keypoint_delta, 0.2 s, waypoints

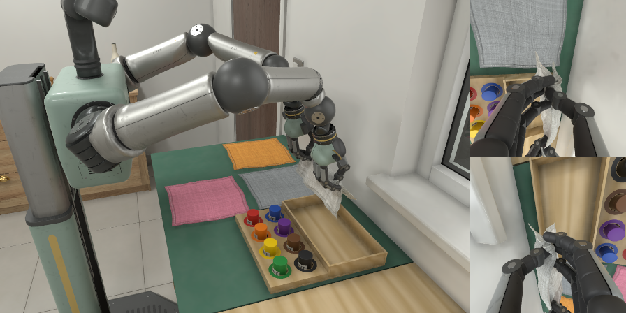R 271 543 878, 28 96 9, -92 29 -26, 0, tips 0 -3 142, 23 2 143, 0 14 148, -23 2 144. L 217 535 1039, 29 96 8, 92 -30 25, 0, tips 0 5 142, 23 2 143, 0 -13 148, -23 1 143. Base. Camera 721, -1 46 89, 100 2 0

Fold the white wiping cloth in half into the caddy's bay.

R500500501499499500499499500t500507497i500499500m500486495r500499500 L500500501500500500500500500t500491495i500500500m500515494r500501500 B499448500
